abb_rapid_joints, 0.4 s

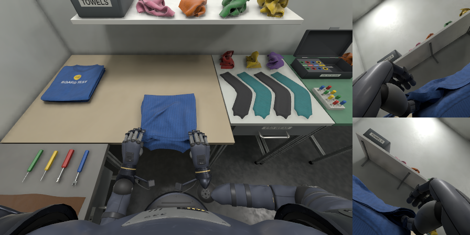R joints 17 36 -89 107 -91 -81 111, 407 -68 45, 92 13 -36, 36 6 93, 27, tips 15 26 124, 21 68 125, 4 68 125, -12 68 121, -27 70 110. L joints -33 -1 -4 110 -14 29 11, 419 152 45, 92 -15 -36, -36 6 -93, 27, tips 15 -26 124, 21 -68 125, 4 -68 125, -13 -68 122, -28 -70 109. Torso joints 696. Base. Head 0 54. Camera 123 0 597, 58 0 -81, 0 -100 0
T_ROB_R: MoveAbsJ [16.9,35.9,-88.7,107.4,-91.2,-80.7,110.8], vmax, fine, tool0;
T_ROB_R: g_MoveTo 27.3;
T_ROB_R: Set_thumb [15.4,25.6,124.2];
T_ROB_R: Set_index [20.8,67.7,125.2];
T_ROB_R: Set_middle [4.2,68.1,124.6];
T_ROB_R: Set_ring [-12.2,67.5,121.4];
T_ROB_R: Set_little [-27.2,70.2,109.5];
T_ROB_L: MoveAbsJ [-32.9,-0.7,-3.7,109.7,-14.0,29.3,11.3], vmax, fine, tool0;
T_ROB_L: g_MoveTo 26.9;
T_ROB_L: Set_thumb [15.0,-25.7,124.2];
T_ROB_L: Set_index [21.1,-67.5,124.9];
T_ROB_L: Set_middle [4.1,-67.8,125.3];
T_ROB_L: Set_ring [-12.8,-67.7,121.9];
T_ROB_L: Set_little [-27.9,-69.6,108.8];
Set_torso [695.9];
Set_base [0.0,0.0,0.0];
Set_head [-0.1,54.4];

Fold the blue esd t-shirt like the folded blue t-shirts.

T_ROB_R: MoveAbsJ [16.3,36.1,-88.8,108.1,-91.2,-80.9,110.4], vmax, fine, tool0;
T_ROB_R: g_MoveTo 26.6;
T_ROB_R: Set_thumb [15.4,25.8,124.2];
T_ROB_R: Set_index [20.7,67.2,125.2];
T_ROB_R: Set_middle [4.2,67.1,125.6];
T_ROB_R: Set_ring [-12.8,68.1,122.1];
T_ROB_R: Set_little [-27.1,70.2,109.6];
T_ROB_L: MoveAbsJ [-33.9,-0.7,-3.8,110.5,-14.0,29.1,11.3], vmax, fine, tool0;
T_ROB_L: g_MoveTo 26.5;
T_ROB_L: Set_thumb [14.9,-25.9,124.2];
T_ROB_L: Set_index [21.2,-67.6,124.9];
T_ROB_L: Set_middle [4.2,-67.6,125.3];
T_ROB_L: Set_ring [-12.7,-67.9,121.9];
T_ROB_L: Set_little [-27.9,-69.7,108.8];
